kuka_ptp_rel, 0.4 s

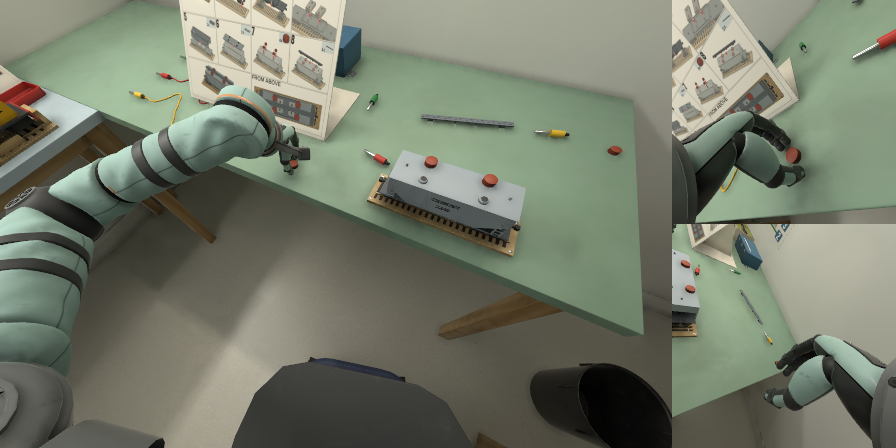R joints 71 129 -42 109 145 -70 15, 458 -428 1042, 0 0 -100, 97 25 0, 29, tips 13 19 104, 18 61 105, 3 60 106. L joints 64 59 -40 117 75 -107 100, 574 198 812, 1 0 -100, -100 -9 -1, 33, tips 13 -16 104, 17 -62 105, 4 -62 105. Torso joints 119. Base. Camera 226 15 1201, 47 14 -87, 18 -98 -6

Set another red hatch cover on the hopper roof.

R: PTP_REL {A1 -0.07, A2 -0.12, A3 0.12, A4 -0.08, A5 -0.05, A6 -0.08, A7 0.09}
R: GRIP(29.7)
L: PTP_REL {A1 0.05, A2 0.00, A3 0.02, A4 -0.06, A5 0.07, A6 -0.01, A7 -0.04}
L: GRIP(24.0)
L: SET_thumb({thumb_x -0.4, thumb_y -5.7, thumb_z 0.3})
L: SET_index({index_x 0.0, index_y 4.2, index_z 0.0})
L: SET_middle({middle_x 0.0, middle_y 5.1, middle_z -0.1})
